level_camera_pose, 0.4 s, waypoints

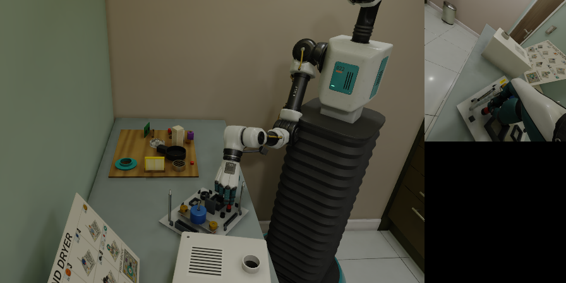R 114 707 876, -2 100 -4, -18 -4 -98, 0, tips 15 42 123, 24 47 125, 6 48 124, -10 43 56, -22 42 51. Base. Camera 761, 4 48 88, 100 -8 0
R528677469498600496482496402000t500500500i500500500m500500500r500500500l500500500 B500500500

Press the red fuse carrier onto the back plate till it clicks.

R528675469500600498483498402000t500508496i501501500m499499499r500501500l501500501 B500501500
